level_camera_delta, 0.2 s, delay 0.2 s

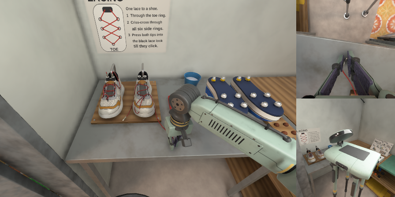R 106 497 285, 0 100 0, -98 0 -18, 10. Base. Head -17 41. Camera 516, 0 66 75, 100 0 0

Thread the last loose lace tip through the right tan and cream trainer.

R500496501500495500526 B500500500
